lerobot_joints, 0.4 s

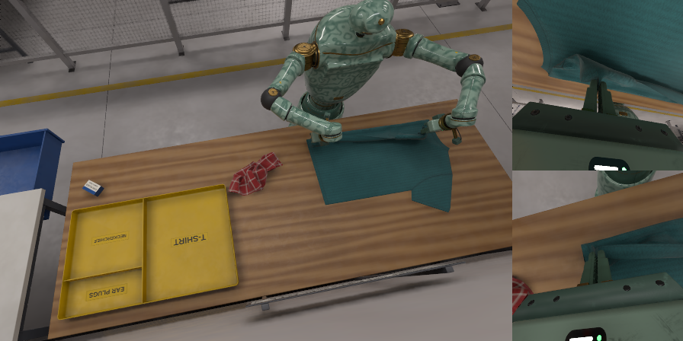R joints 111 45 -101 101 155 -120 96, 454 -225 65, -43 0 -90, -1 100 1, 4. L joints 119 38 -101 79 162 -131 89, 546 249 132, -33 -1 -94, 1 -100 1, 5. Torso joints 191. Base. Camera 1069 -612 1137, -42 5 -91, 17 98 -3
{"right_j1.pos": 111.4, "right_j2.pos": 45.4, "right_j3.pos": -100.6, "right_j4.pos": 101.0, "right_j5.pos": 154.8, "right_j6.pos": -120.3, "right_j7.pos": 95.8, "right_grip.pos": 3, "left_j1.pos": 119.1, "left_j2.pos": 38.1, "left_j3.pos": -100.9, "left_j4.pos": 78.5, "left_j5.pos": 161.7, "left_j6.pos": -131.3, "left_j7.pos": 89.1, "left_grip.pos": 4, "t1.pos": 191.1, "forward.pos": 0.0, "left.pos": 0.0, "turn_left.pos": 0.0}

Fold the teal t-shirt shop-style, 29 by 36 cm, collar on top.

{"right_j1.pos": 109.7, "right_j2.pos": 39.7, "right_j3.pos": -103.9, "right_j4.pos": 89.7, "right_j5.pos": 162.1, "right_j6.pos": -125.4, "right_j7.pos": 92.9, "right_grip.pos": 0, "left_j1.pos": 112.8, "left_j2.pos": 29.5, "left_j3.pos": -102.3, "left_j4.pos": 60.6, "left_j5.pos": 163.6, "left_j6.pos": -135.3, "left_j7.pos": 82.3, "left_grip.pos": 6, "t1.pos": 191.2, "forward.pos": 0.0, "left.pos": 0.0, "turn_left.pos": 0.0}
